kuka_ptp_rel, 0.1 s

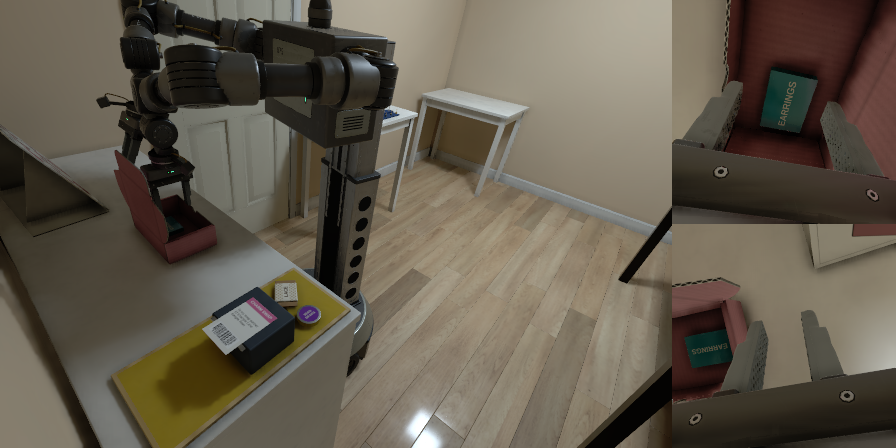R joints 104 32 -115 117 -61 -21 -18, 552 -198 975, 42 8 -90, 18 -98 -1, 30. L joints 93 -4 -111 86 -70 5 100, 489 -16 899, 1 1 -100, 98 17 1, 67. Torso joints 767. Base. Camera 639 868 1407, -53 -64 -55, -80 59 9

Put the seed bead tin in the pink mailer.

R: PTP_REL {A1 -0.32, A2 0.20, A3 -0.11, A4 0.04, A5 0.25, A6 -0.38, A7 -0.24}
L: PTP_REL {A1 0.59, A2 3.72, A3 -0.98, A4 5.53, A5 1.31, A6 -1.34, A7 1.92}
SET_torso({t1 2.6})
